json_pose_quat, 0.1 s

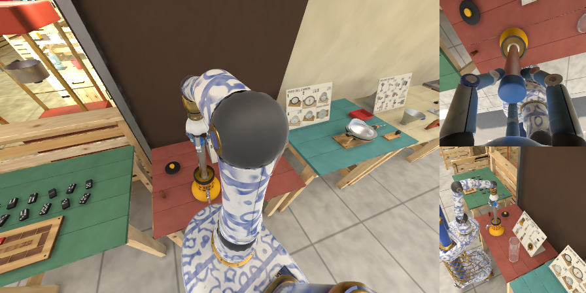R 402 -86 408, 1 1 -100, -90 -43 -2, 33, tips 0 -24 147, 21 12 146, -22 13 146. Base. Camera 4 104 873, 54 -40 -74, -60 -80 0
{"arm": {"position": [0.402, -0.086, 0.408], "rotation": [0.008, -0.846, 0.532, -0.001], "gripper": 0.033, "thumb": [0.000, -0.024, 0.147], "index": [0.021, 0.012, 0.146], "middle": [-0.022, 0.013, 0.146]}, "base": [0.000, 0.000, 0.000]}

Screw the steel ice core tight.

{"arm": {"position": [0.400, -0.086, 0.408], "rotation": [0.007, -0.833, 0.553, -0.003], "gripper": 0.018, "thumb": [0.000, -0.003, 0.137], "index": [-0.004, 0.001, 0.132], "middle": [0.002, -0.005, 0.132]}}
